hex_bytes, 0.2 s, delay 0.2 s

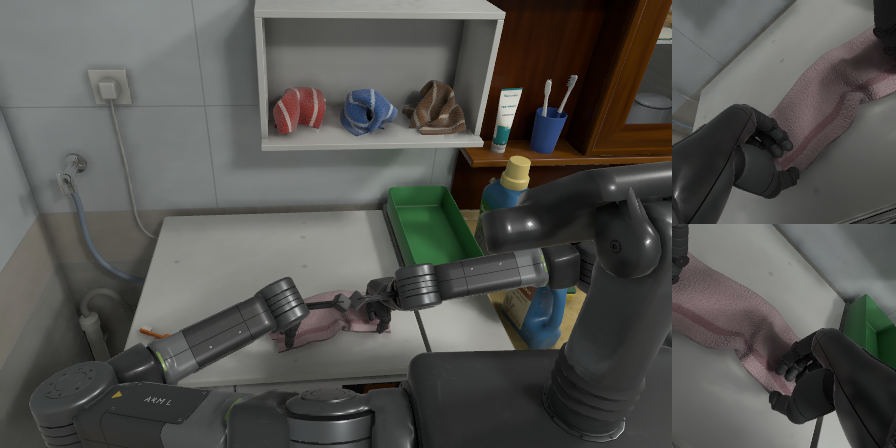R 109 757 729, -2 100 4, -27 -4 96, 20, tips 15 29 124, 21 64 125, 4 64 125, -12 65 122, -27 67 110. L -70 757 686, -1 100 3, 15 3 -99, 20, tips 15 -29 125, 21 -64 125, 4 -64 125, -13 -65 121, -28 -67 109. Base. Camera 786, 2 58 82, 100 -3 0

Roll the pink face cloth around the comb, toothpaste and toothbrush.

8097FF840800800800C9A80080080080080080080080080080080080080080080080280083E800800800CBA800800800800800800800800800800800800800800800800800800
